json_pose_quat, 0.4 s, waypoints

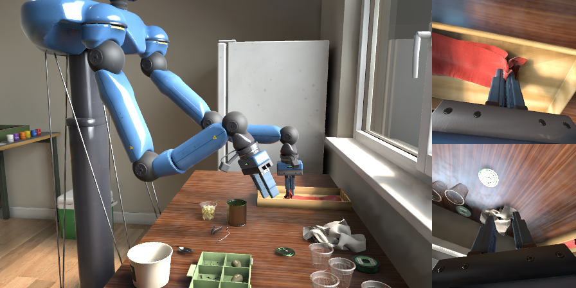R 598 -276 900, 46 0 -89, -57 76 -30, 31. L 670 79 794, 6 0 -100, -100 -3 -6, 6. Base. Camera 619 -1282 1215, -17 97 -17, 98 17 0
{"right": {"position": [0.598, -0.276, 0.900], "rotation": [0.224, -0.333, 0.912, -0.081], "gripper": 0.031}, "left": {"position": [0.670, 0.079, 0.794], "rotation": [0.018, -0.719, 0.695, -0.022], "gripper": 0.006}, "base": [0.000, 0.000, 0.000]}

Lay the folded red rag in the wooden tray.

{"left": {"position": [0.659, 0.078, 0.781], "rotation": [0.001, -0.719, 0.695, 0.002], "gripper": 0.005}}
